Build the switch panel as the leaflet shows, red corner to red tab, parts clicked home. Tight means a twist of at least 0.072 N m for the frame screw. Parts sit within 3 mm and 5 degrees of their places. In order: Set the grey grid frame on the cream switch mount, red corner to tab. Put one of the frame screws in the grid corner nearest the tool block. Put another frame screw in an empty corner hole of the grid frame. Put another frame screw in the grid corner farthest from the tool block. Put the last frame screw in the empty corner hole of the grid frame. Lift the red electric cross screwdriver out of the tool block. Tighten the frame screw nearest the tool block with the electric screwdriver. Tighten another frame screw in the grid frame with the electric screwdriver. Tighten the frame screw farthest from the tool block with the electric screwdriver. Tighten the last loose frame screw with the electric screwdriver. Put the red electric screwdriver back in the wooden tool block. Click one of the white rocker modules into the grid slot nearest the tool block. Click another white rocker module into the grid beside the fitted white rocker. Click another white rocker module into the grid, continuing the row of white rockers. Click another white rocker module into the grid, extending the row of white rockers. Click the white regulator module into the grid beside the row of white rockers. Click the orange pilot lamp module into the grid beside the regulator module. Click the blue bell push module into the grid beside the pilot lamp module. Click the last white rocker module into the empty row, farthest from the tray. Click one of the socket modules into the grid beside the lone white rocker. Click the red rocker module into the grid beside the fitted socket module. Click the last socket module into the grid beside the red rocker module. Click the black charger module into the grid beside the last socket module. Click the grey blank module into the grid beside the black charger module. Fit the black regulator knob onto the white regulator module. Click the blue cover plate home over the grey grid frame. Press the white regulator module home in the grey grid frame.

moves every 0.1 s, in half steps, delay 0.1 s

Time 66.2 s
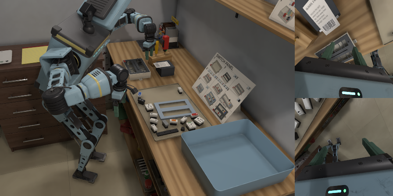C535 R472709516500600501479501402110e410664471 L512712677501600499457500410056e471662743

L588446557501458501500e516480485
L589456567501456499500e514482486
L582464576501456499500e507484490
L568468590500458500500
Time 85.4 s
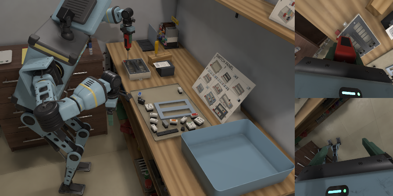C535 R465709500500600501497501400110e412664445 L469702713500600501575500434042e398668732

hold
L498518501
L498518501497502499500
hold
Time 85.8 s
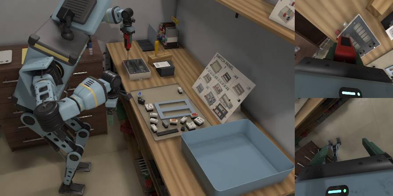C535 R465709500500600501497501400110e412664445 L469703713500600501575500434042e398668732

hold
hold
hold
hold
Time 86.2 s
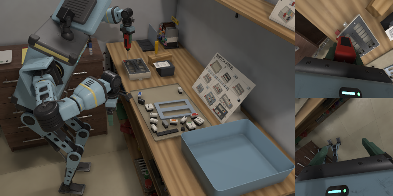C535 R465709500500600501497501400110e412664445 L469703713501600500576500435042e397668732

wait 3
L502512499498502501500
L502504499498500501500
L502500499
L500496500
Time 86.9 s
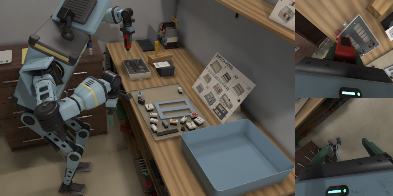C535 R465709500500600501497501400110e412664445 L469703713500600500576500435042e397668732

L500486500
L501476497
L502464489
L506460474
